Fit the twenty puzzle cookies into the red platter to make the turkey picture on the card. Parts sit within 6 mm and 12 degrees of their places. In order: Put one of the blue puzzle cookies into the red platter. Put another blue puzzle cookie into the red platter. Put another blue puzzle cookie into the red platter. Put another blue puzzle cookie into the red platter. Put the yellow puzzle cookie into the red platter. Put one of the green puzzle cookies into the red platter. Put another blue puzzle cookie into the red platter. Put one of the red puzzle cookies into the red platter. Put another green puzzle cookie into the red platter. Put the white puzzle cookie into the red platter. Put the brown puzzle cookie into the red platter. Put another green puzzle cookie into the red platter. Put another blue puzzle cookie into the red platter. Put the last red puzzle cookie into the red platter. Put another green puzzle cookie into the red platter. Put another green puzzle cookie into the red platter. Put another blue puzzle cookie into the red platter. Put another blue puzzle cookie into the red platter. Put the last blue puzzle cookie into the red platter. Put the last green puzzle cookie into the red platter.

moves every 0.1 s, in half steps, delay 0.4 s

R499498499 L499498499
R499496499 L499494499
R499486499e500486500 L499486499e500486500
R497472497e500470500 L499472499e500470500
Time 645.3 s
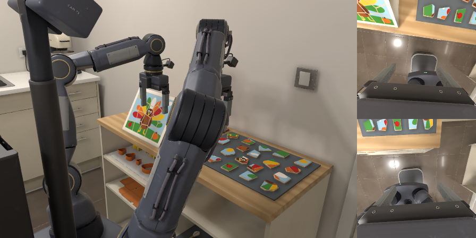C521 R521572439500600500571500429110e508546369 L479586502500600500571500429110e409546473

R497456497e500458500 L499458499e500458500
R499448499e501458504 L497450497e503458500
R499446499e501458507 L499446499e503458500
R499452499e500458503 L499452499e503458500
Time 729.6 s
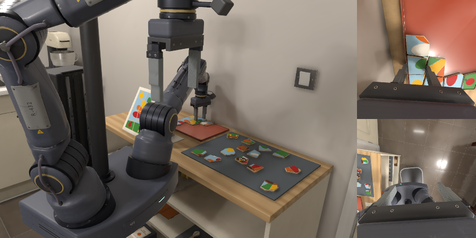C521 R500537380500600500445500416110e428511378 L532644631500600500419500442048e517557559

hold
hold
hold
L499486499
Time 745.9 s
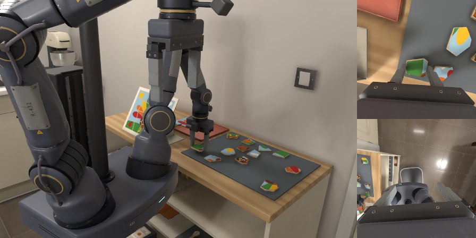C521 R500537380500600500445500416110e429511378 L524639535500600500582500443056e496511513

L507498613500442500500
L494500612503440500500
L480498612503438500500
L459498602501440499500
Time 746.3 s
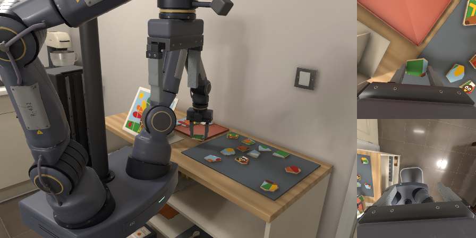C521 R500537380500600500445500416110e429511378 L526635554500600499597500476056e502512514

L442500600500442500500
L431506594500444500500
L426512590501444499500
L436518574501454499500
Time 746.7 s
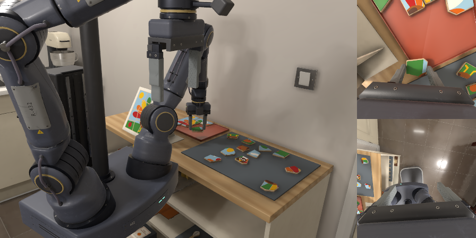C521 R500537380500600500445500416110e429511378 L524635578500600500598500519056e518520521

L448522556501464501500
L468520536501476501500
L480514520500486500500
L490506507501494499500
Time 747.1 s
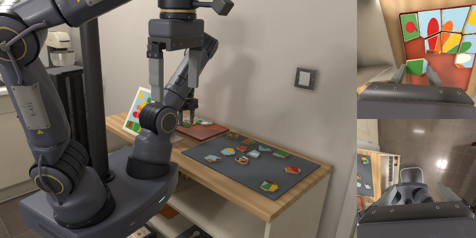C521 R500537380500600500445500416110e429511378 L510637597500600500583500556056e525532533

hold
L499498499
hold
hold
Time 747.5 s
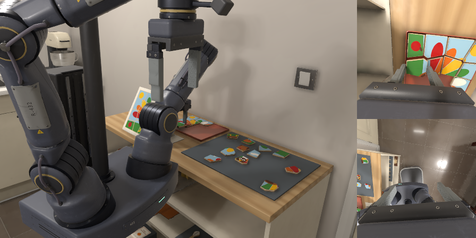C521 R500537380500600500445500416110e429511378 L504641604500600499573500568056e525540542

L497502497
L497504497
L499508499500498500500
L499510499
L499508499
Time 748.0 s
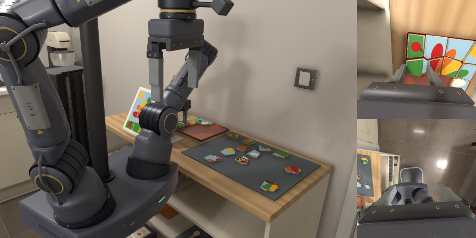C521 R500537380500600500445500416110e429511378 L504641604500600500573500569056e525540542

L499504499500500500510
L499500499500500500506
hold
hold
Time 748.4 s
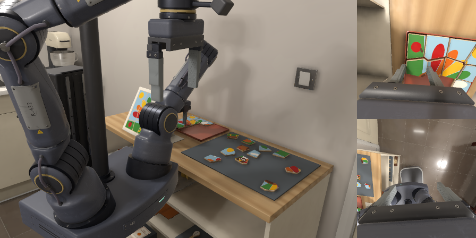C521 R500537380500600500445500416110e429511378 L504643604500600500572500569056e526541543

hold
hold
hold
hold
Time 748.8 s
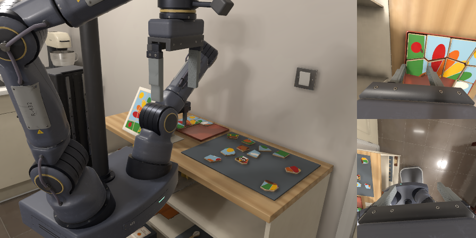C521 R500537380500600500445500416110e429511378 L504644604500600500572500569057e526541543

hold
hold
L497498497
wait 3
L499486499
L500476497
L507476490500502500500
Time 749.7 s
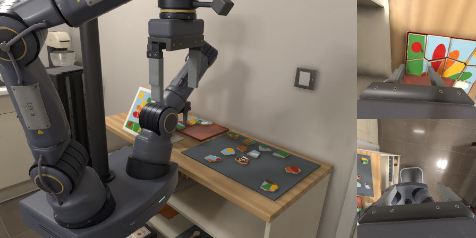C521 R500537380500600500445500416110e429511378 L504644604500600500572500569062e526541543

L515482479
L529482464500502500500
L540480450500502500500
L556482431500504500500
L563486421500504500500
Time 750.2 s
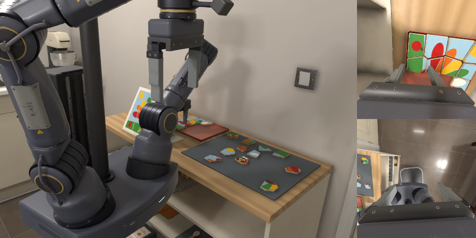C521 R500537380500600500445500416110e429511378 L505640603500600500573500569062e525539541

L567492414500506500500
L564496414e496464441
L562498413500504500500
L564498411499504499500
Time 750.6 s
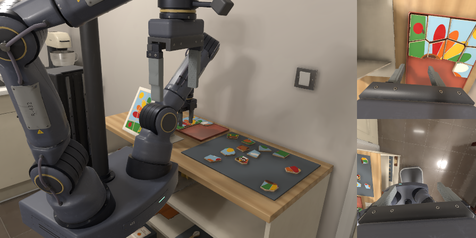C521 R500537380500600500445500416110e429511378 L513637594500600500574500568062e526532532

L562498410499506499500
L561498409
L561500409500506500500
L560500410
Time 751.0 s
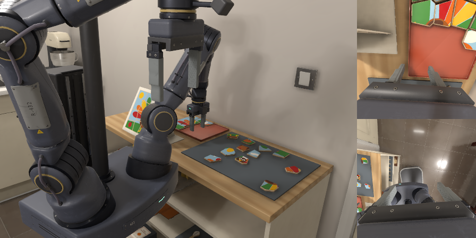C521 R500537380500600500445500416110e429511378 L527636576500600501576500565062e524523519

L560498410500504500500
L560498410500504500500
L561498409499506499500
L561500411497506500500
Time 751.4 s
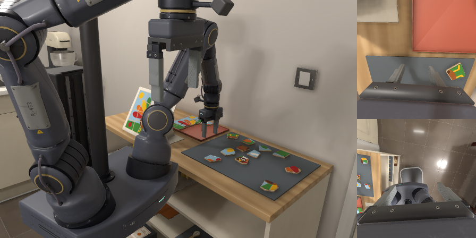C521 R500537380500600500445500416110e429511378 L540636557500600500578500562062e520518510

L562506410
L560516413500504500500
L550520426
L536520443499504499500
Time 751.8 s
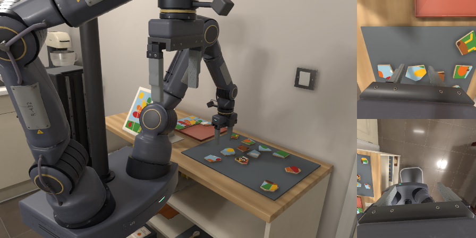C521 R500537380500600500445500416110e429511378 L553636538500600501580500560062e520516503

L522516463
L512512479
hold
hold
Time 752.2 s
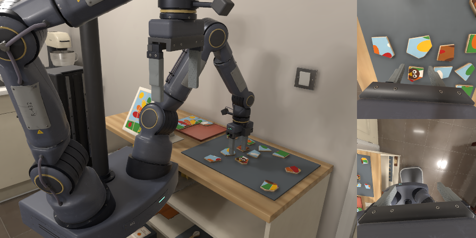C521 R500537380500600500445500416110e429511378 L566639521499600501582500557062e527518493

hold
hold
hold
hold
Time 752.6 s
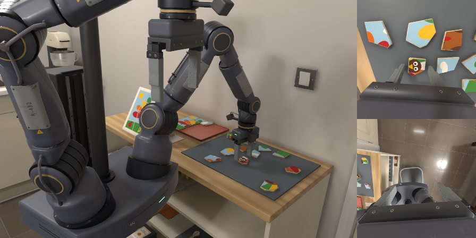C521 R500537380500600500445500416110e428511378 L569642515500600500583500556062e530520490

L499498501
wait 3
L497508500
L497518500500500500482
hold
L497504500
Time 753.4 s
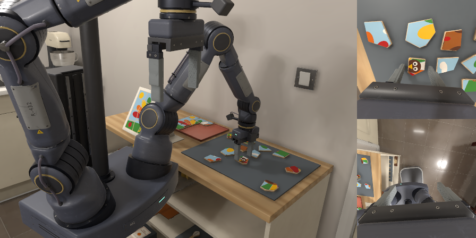C521 R500537380500600500445500416110e428511378 L569642516500600500583500556062e530520491

hold
hold
hold
L499498501501500499495
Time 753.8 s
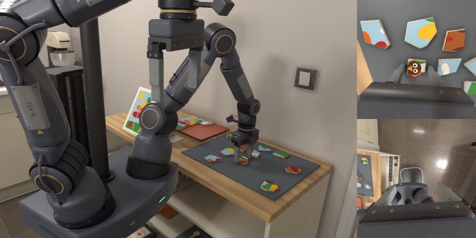C521 R500537380500600500445500416110e428511378 L569644516500600500583500556056e532522491

hold
L497500500500500500500
hold
hold
L499486499
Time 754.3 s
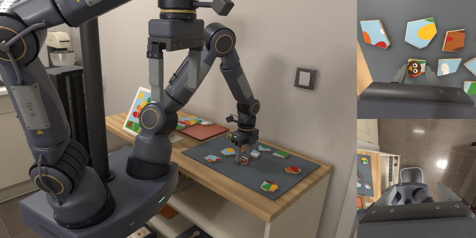C521 R500537380500600500445500416110e428511378 L569644516500600500583500556048e532521491

L499474501
L494474511
L489478526
L479478544
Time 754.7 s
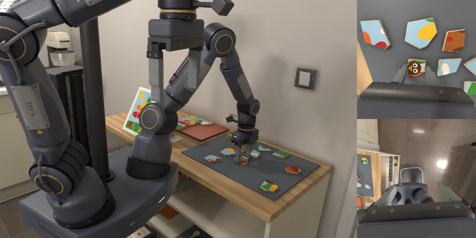C521 R500537380500600500445500416110e428511378 L569644516500600500583500556048e532521491

L473474563
L464478580
L459482597
L455488607
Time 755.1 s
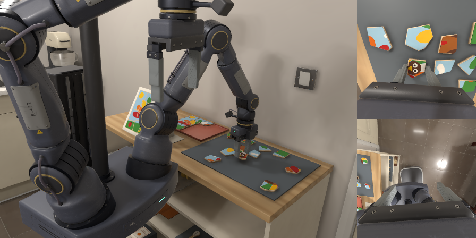C521 R500537380500600500445500416110e428511378 L568639519500600500583500556048e528519492

L456494605
L455498604
L453500605
L453500608
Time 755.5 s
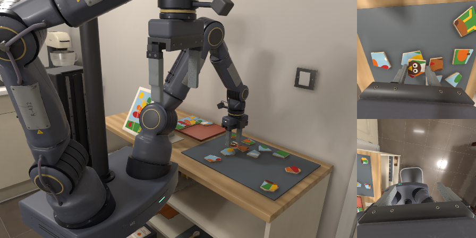C521 R500537380500600500445500416110e428511378 L560635537500600500583500556048e524517500

L456498605
L453498605
L455498604
L455498604
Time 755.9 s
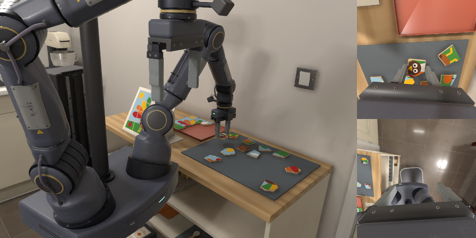C521 R500537380500600500445500416110e429511378 L551635559500600500583500556048e526520509

L455500604
L453508605
L456516602
L464520583
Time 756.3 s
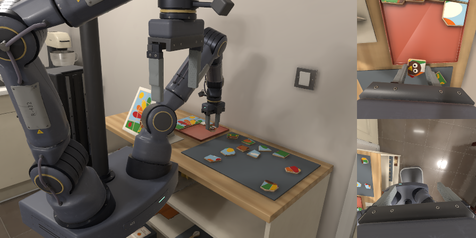C521 R500537380500600500445500416110e429511378 L543635581500600499583500556048e530527519

L470522565
L479516541
L486510526
L494504511
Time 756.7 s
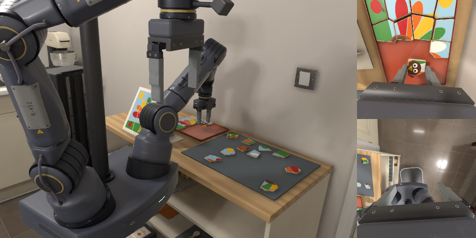C521 R500537380500600500445500416110e428511378 L534638602500600499583501556048e533538533

hold
hold
hold
hold
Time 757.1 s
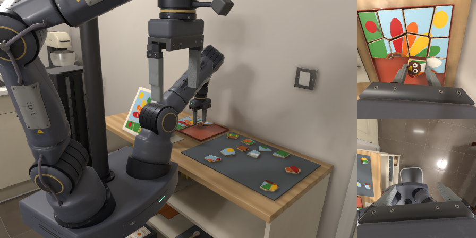C521 R500537380500600500445500416110e428511378 L530641611500600500583500556048e532545541

hold
L500498497
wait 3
L497500500
L496504499500502500500
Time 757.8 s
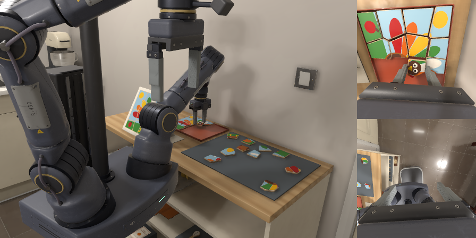C521 R500537380500600500445500416110e428511378 L530641611500600500583500556048e532546542

L496508499
L499512499
L499508499
L499504499500500500510
L497500500500500500506
